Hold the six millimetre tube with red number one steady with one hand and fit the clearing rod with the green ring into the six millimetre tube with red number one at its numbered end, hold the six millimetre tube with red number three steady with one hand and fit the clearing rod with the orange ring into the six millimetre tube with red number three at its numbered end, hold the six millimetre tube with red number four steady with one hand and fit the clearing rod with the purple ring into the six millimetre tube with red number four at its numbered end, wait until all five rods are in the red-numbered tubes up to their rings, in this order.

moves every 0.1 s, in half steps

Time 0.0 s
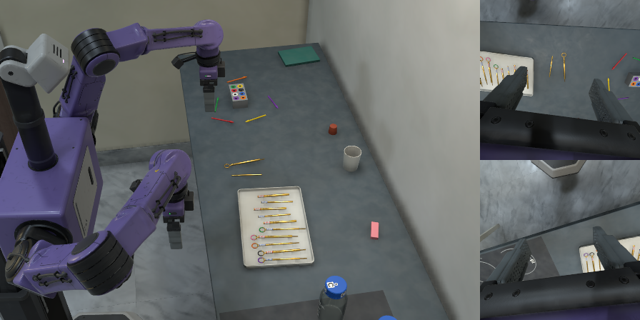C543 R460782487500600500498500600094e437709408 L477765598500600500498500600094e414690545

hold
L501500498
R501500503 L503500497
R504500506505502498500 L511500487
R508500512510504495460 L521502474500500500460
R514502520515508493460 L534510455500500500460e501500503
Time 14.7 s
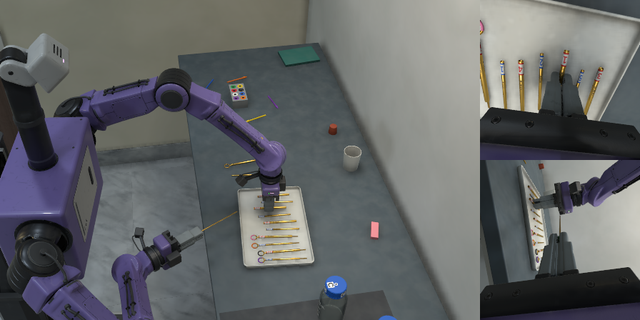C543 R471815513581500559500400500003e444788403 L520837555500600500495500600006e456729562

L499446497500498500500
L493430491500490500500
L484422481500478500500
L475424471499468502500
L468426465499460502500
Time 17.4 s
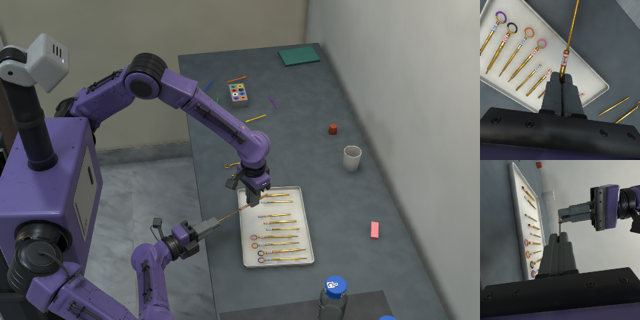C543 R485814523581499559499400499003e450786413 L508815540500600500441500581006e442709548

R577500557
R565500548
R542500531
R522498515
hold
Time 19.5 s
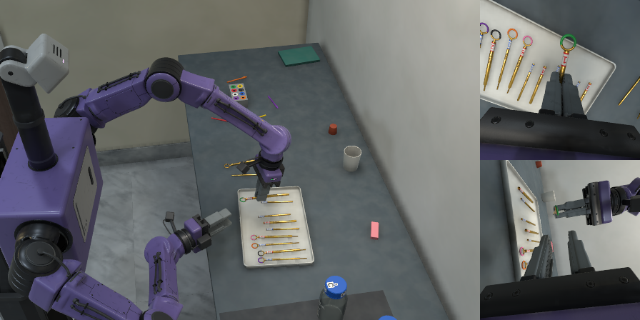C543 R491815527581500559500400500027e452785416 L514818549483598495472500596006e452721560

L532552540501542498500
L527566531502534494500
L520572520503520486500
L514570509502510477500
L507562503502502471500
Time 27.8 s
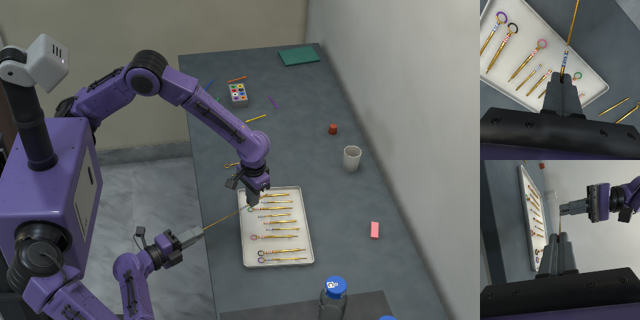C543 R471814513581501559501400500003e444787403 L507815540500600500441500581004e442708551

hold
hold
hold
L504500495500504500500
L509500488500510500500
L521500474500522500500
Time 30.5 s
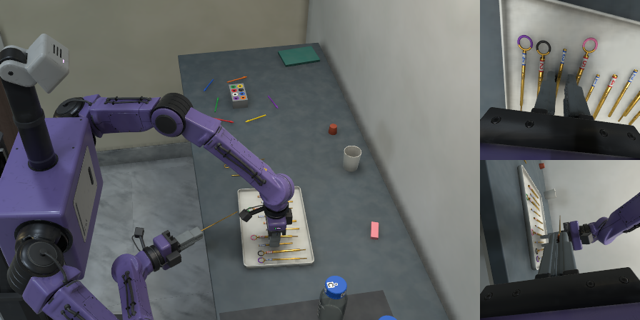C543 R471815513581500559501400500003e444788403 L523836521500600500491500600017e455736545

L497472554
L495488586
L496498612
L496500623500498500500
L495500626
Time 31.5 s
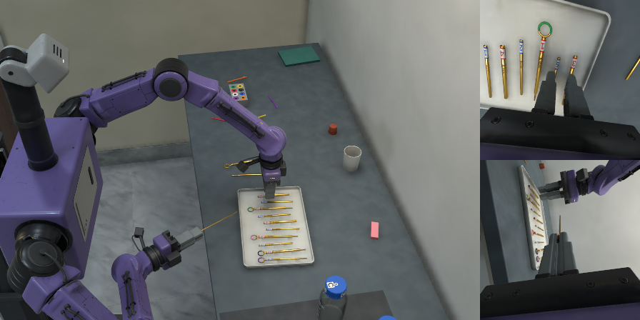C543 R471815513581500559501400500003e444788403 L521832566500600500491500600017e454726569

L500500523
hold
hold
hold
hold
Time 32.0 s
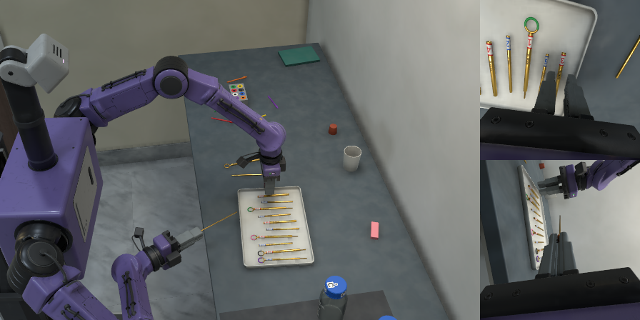C543 R471815513581500559501400500003e444788403 L521832569500600500490500599017e454726571

L502510501
L506518500
L511530500
L515534501
L511530500
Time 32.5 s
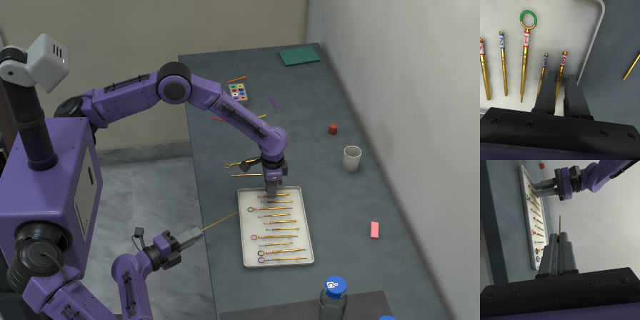C543 R471815513581500559501400500003e444788403 L522836569500600500490500599017e455730571

L506520500
hold
hold
hold
L500500500500500500483
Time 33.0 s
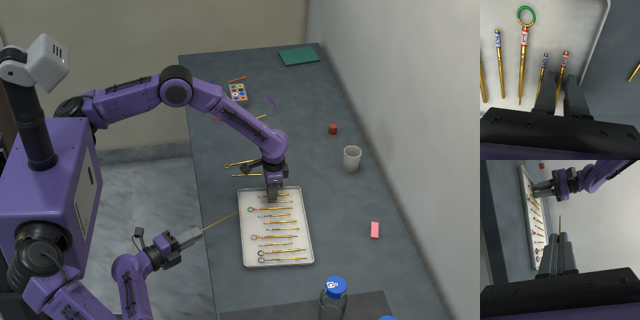C543 R471815513581500559501400500003e444788403 L523839569500600500490500599017e456733570

hold
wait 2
L500498500
L500490500
L500480500
L499462497
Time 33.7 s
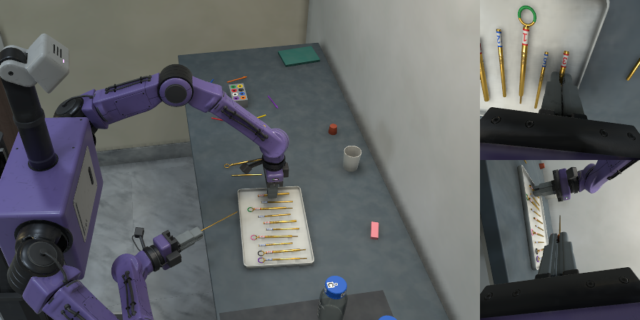C543 R471815513581500559501400500003e444788403 L523838569500600500490500599006e456732570

L496444494500496500500
L488430476502488501500
L476426457502476501500
L465428435500468500500
L460432425499462502500
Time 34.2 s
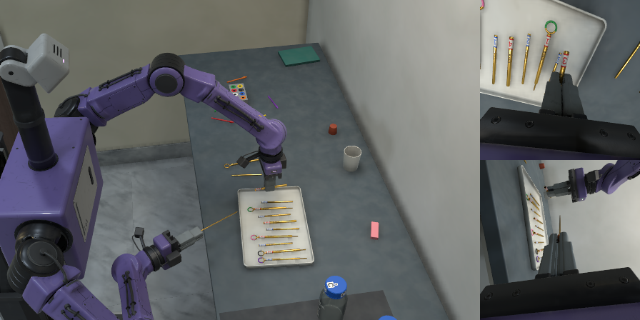C543 R471815513581500559501400500003e444788403 L521825564500600501481500598006e451720566

L457446422499458502500e464444454
L455464421499458502500
L457484422499458502500
L459494427500462500500
L470498444500470500500
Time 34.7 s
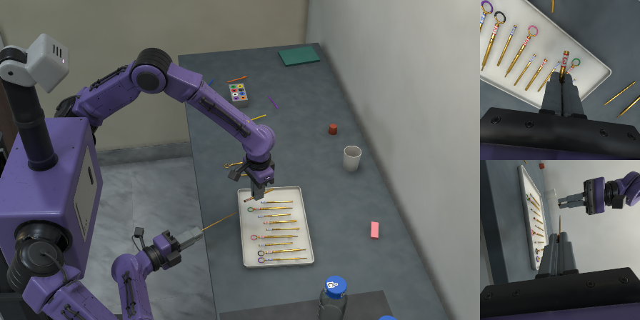C543 R471815513581500559501400500003e444788403 L511815547500600500451500587006e444710554

L480500463500480500500
L489500483
hold
L500500500
hold
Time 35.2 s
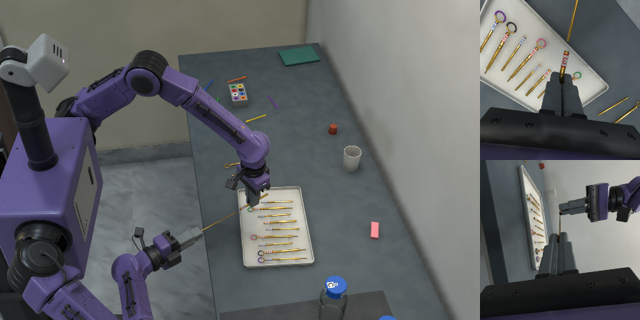C543 R471815513581500559501400500003e444788403 L507815540500600501441499581006e442709550

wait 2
R499498502
hold
R500496504
R504498506
R510498508
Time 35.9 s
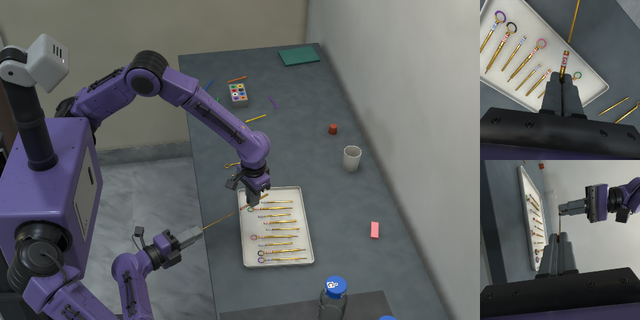C543 R471814514581500559501400500003e444788403 L508815540500600501441499581006e442709550

R513500511
R517500513
R528500521
R544500531
R560500544
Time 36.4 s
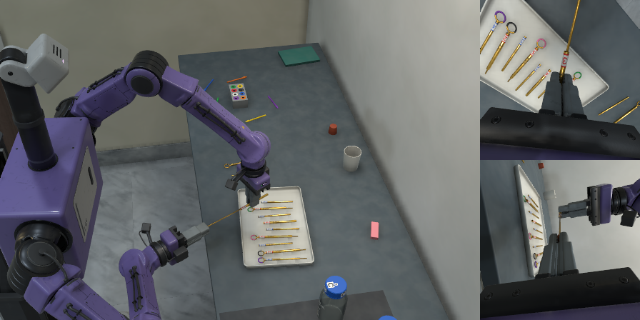C543 R475814517581500559500400500003e447787407 L507815540500600501441499581006e442709550

R572500553
R577500557e526494550
R577498557
R567500549
R555498540
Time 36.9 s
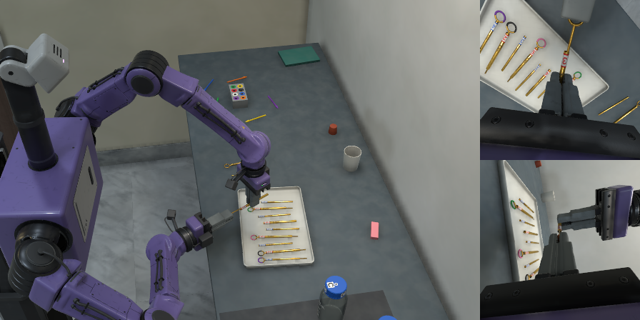C543 R493814530581500559500400500003e453785419 L508815540500600501441499581006e442709550

R533500525
R517498513
R503500503
hold
hold
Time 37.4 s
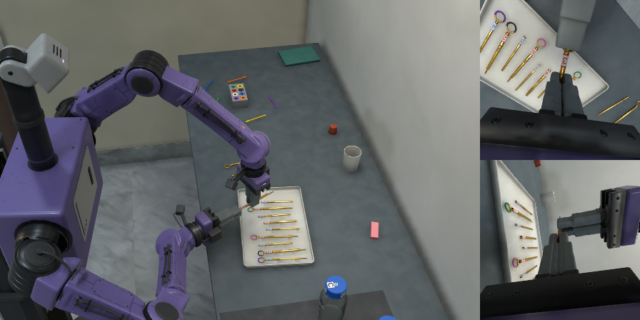C543 R498814533581500559501400500003e454785422 L508815540500600501441499581006e442709550

R500500500500500500524
hold
hold
hold
R498500499 L500500500497500501500
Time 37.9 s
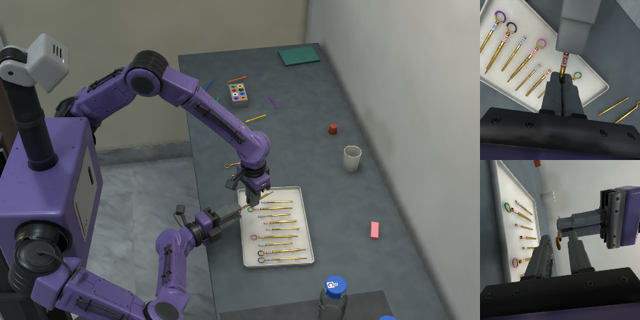C543 R498814533581500559501400500027e454785422 L508815540500600501441499581006e442709550

R492500493 L502504505493504506500
R482502487 L505508515491510514500
R474502479 L515510534486518520500
R470502478 L524512550487526523500
R474502479 L532510568489534517500
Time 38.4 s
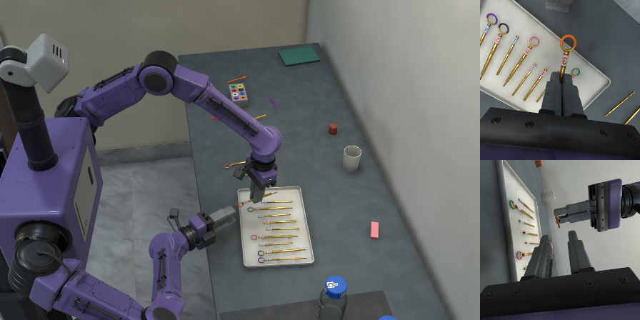C543 R494814530581501559501400500027e453785419 L510817545489599494449500586006e448715559

R478504485 L538508576495540509500
R486502491499500497500 L542518582499544502500
R491500495 L544532583501544498500
L539552577503540499500
L537562567501534498500
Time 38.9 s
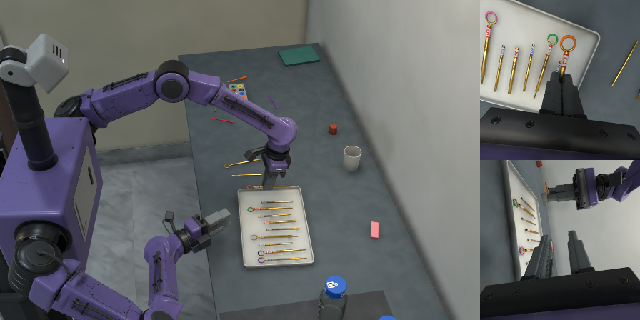C543 R490815528581500559500400501027e452785417 L520824564483598497482500598006e455728569

L528570545502524490500
L519568524503512480500
L511560506504504472500
L506548500504500472500
L504530500503500480500
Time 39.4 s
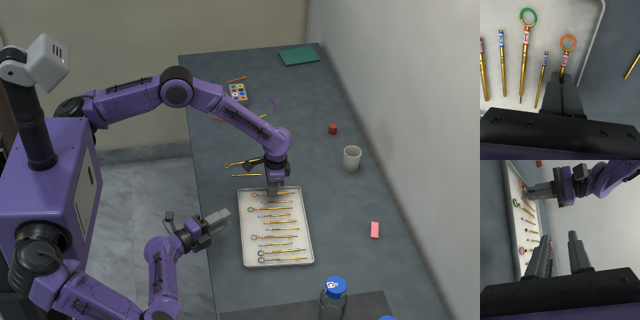C543 R490815528581500559500400501027e452785417 L523838569497600500490500599006e457734571

L503514499502500490511
hold
hold
hold
L500500500
hold
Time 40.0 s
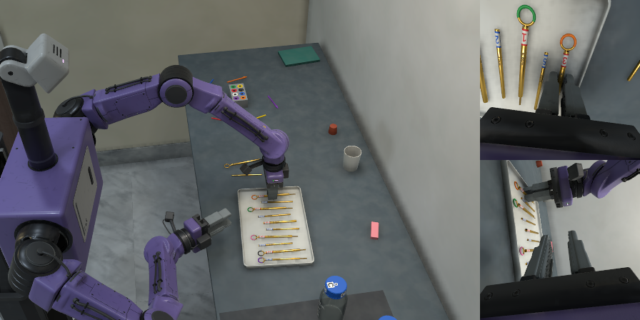C543 R490815528581500559500400501027e452785417 L523839569500600500490500599011e456733570

L500500500
L500488500
L499474497
L500462496
L499460487
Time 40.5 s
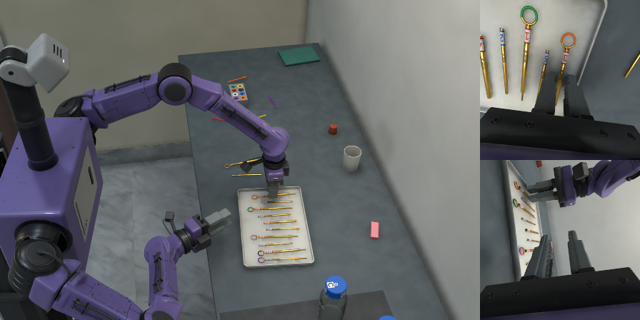C543 R490815528581500559500400501027e452785417 L523835569500600500490500599017e455730570

L501470464499502497500
L502486437
L502496409500502496500
L503500390501502496500
L502500381500502494500
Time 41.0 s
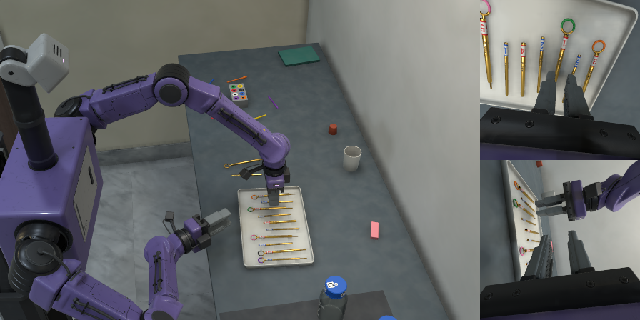C543 R491815528581500559500400501027e452785417 L524831554503600500491500600017e455727562

L504500377500504494500
L501500379500504494500
L503500379500504494500
L503500379500502494500
L503500379500502496500e498528454
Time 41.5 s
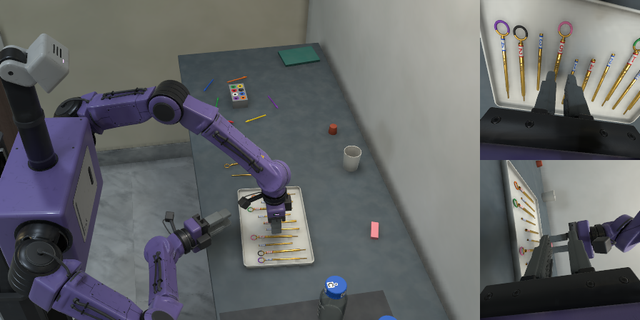C543 R490815528581500559500400501027e452785417 L525831527507600501493500600017e454730547

L503498390500504496500e501530468
L503498407500502496500e505532481
L502500437500502496500e501522485
L501500462e502516494
L502500484
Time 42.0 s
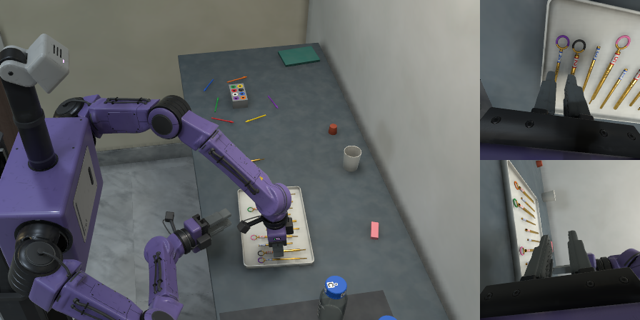C543 R490815528581500559500400501027e452785417 L525831508510599501495500600017e454736541

hold
L500500500
hold
hold
L502508501
L506518502e507520505
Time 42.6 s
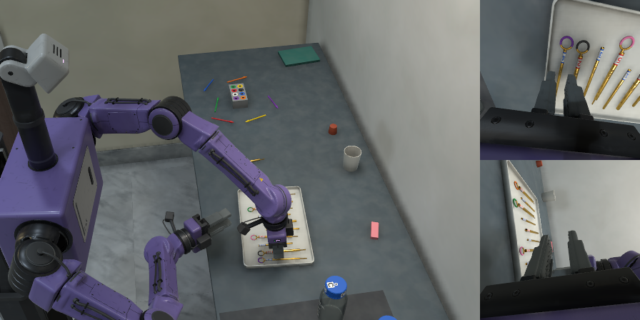C543 R490815528581500559500400501027e452785417 L525831507510599501495500600017e455737542

L510530502e512536509
L512536502e510540508
L511530500
L508520501
hold
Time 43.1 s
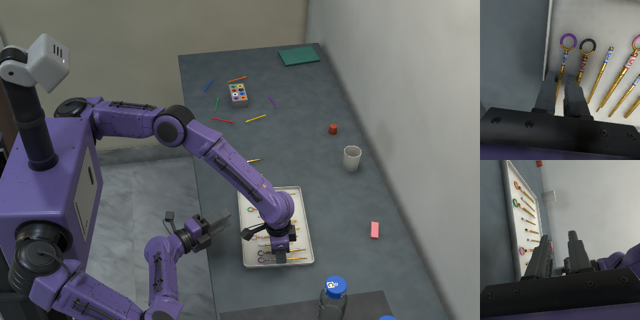C543 R491815528581500559500400501027e452785417 L527838507510599501495500600017e456744542

hold
hold
L500500500501500498483
hold
hold
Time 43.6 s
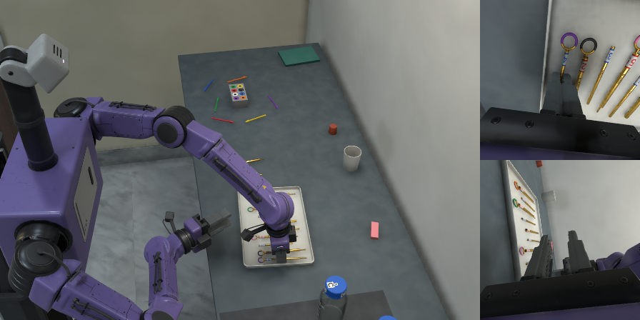C543 R490815528581500559500400501027e452785417 L528838507511599501495500600004e456744542

hold
L500498500
L500490500
L497476501
L497454503500498500500
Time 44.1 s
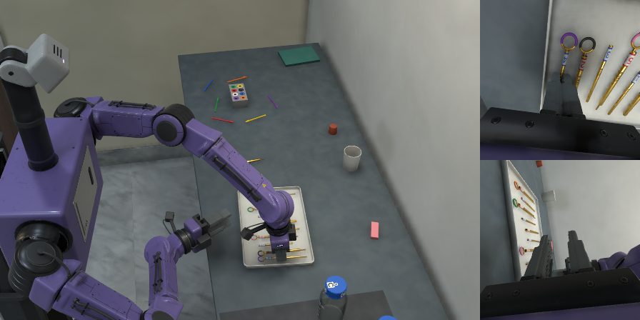C543 R491815528581500559500400501027e452785417 L527836507511599501495500600004e456743542

L494436511500494500500
L482424530499484502500
L467422554499474502500
L455424573499464502500
L449432585499458502500
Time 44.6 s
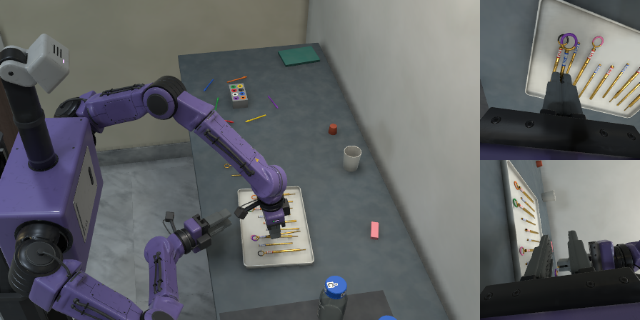C543 R490815528581500559500400501027e452785417 L522820517511599502478500598004e452725547

L445452590499454502500
L445474590499454502500e462432537
L447490589501454503500e466448532
L452498582501458503500
L463500565502466501500
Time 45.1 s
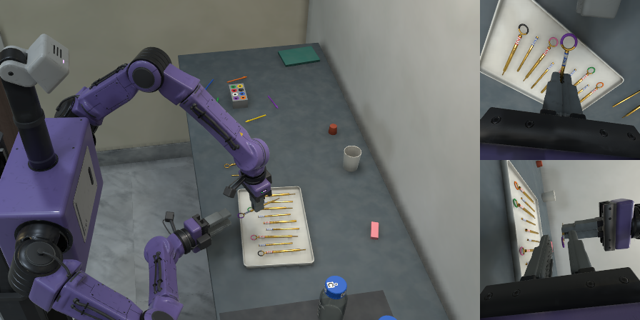C543 R490815528581500559500400501027e452785417 L510815537509599505447500585004e443709555

L474500541500478500500
L487500518
L495500507
hold
hold
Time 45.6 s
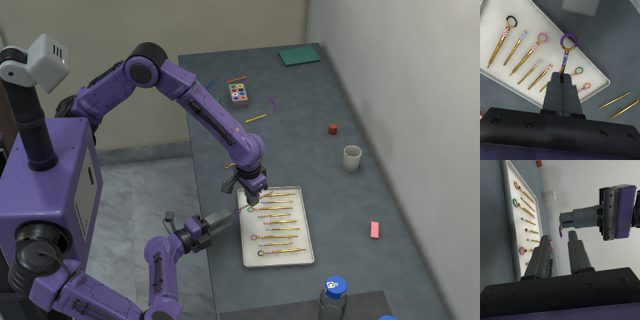C543 R491815528581500559500400501027e452785417 L508815540509599506441500581004e441706556

hold
R510500508
R520500514
R532498523
R535500526e506502524
R528500521
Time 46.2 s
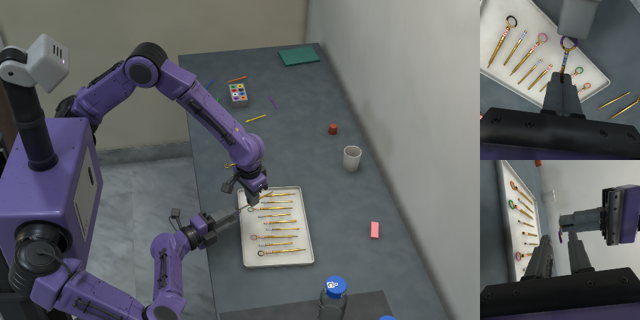C543 R495814531581500559499400500027e454785420 L508815540509599506441500581004e441706556

R518502513
hold
hold
hold
R500500500500500500474
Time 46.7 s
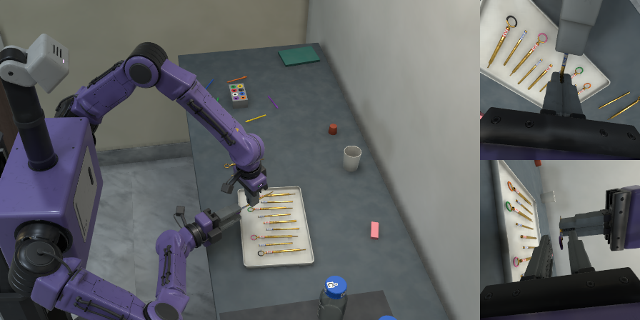C543 R498815533581500559500400501027e454785422 L508815540509599506441500581004e441706556

hold
hold
hold
R499500497
R490500492
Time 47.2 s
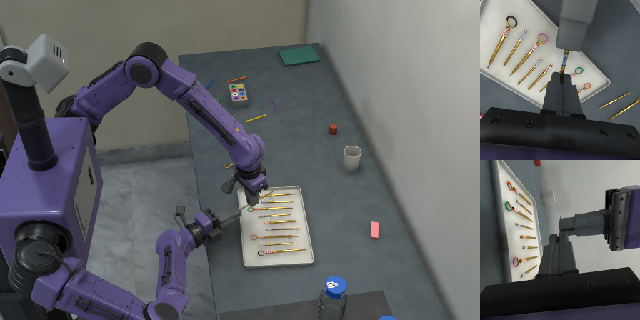C543 R498815533581500559499400500003e454785422 L508815540509599506441500581004e441706556

R478500483
R456500469
R436500454
R423500443
R419500442e469512441
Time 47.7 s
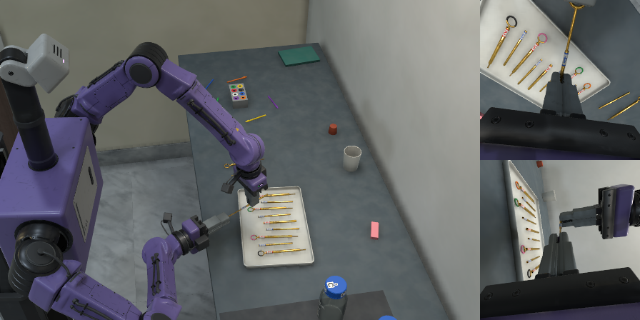C543 R489815527581500559500400501003e451786414 L508815540509599506441500581004e441706556

R419500442
R422500445
R438498455
R458498469
R480500486
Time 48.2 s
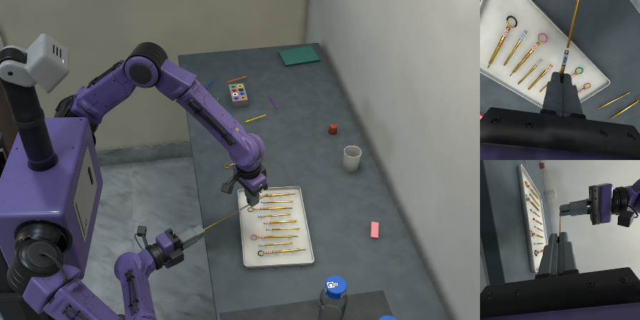C543 R473815515581500559500400501003e445787404 L508815540509599506441501581004e441706556

R491500495
hold
hold
hold
L503500493500504500500
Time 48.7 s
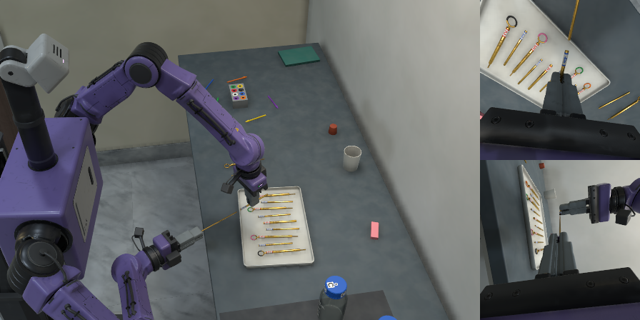C543 R471815513581500559500400501003e444788403 L508815540509599506441501581004e441706556

L512500481500510500500
L527500457500522500500
L539500436500532500500
L548500418500540500500
L552504413500544500500
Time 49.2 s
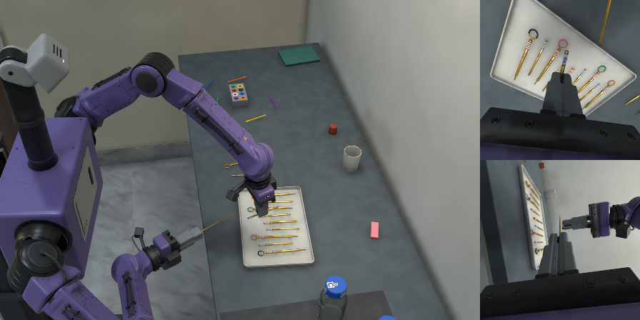C543 R471815513581500559500400501003e444788403 L515815528509599504460500591004e445712553

L553514411500546500500
L553530411500546500500
L549552416501542498500
L543570426499536497500
L530580449499526497500
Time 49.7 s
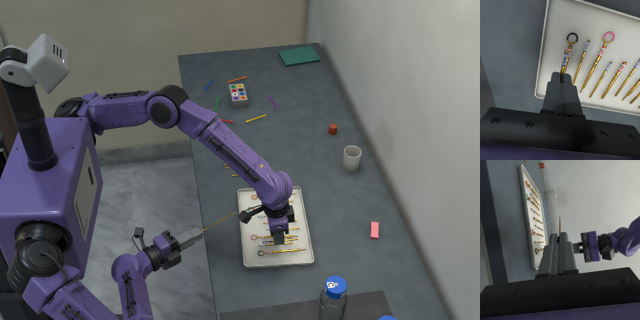C543 R471815513581500559500400501003e444788403 L526824510510600501491500600004e453730545

L517580472
L508572490499506497500
L501560498
L499538502
L499520502500500500513
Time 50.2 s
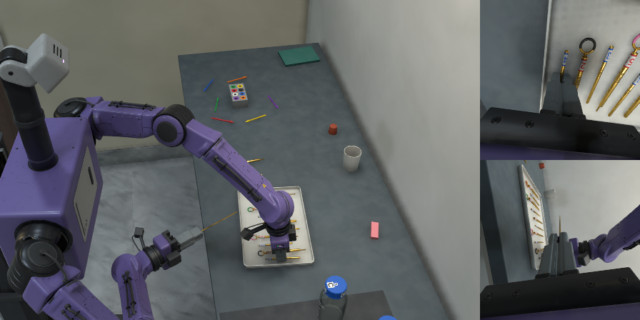C543 R471815513581500559500400501003e444788403 L527838507511599500495500600004e456743542

hold
hold
hold
L500498500
L500486500
